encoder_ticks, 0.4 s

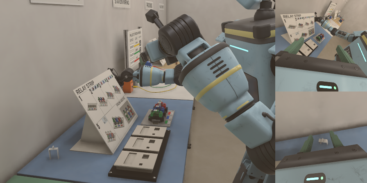R joints 56 36 -19 50 -144 39 4, 696 -546 90, 79 -17 -59, -22 -98 -2, 56. L joints 65 49 -19 110 -61 76 -11, 417 180 425, 9 -94 -34, -94 -19 29, 110. Torso joints 507. Base. Camera 504 975 542, -2 -96 -28, -100 3 -3
2686,2459,1829,2620,413,2494,2098,56,2782,2605,1831,3300,1359,2917,1919,110,507,0,0,2048

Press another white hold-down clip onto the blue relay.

2686,2453,1828,2606,411,2481,2094,56,2782,2605,1831,3300,1359,2917,1919,110,507,0,0,2048
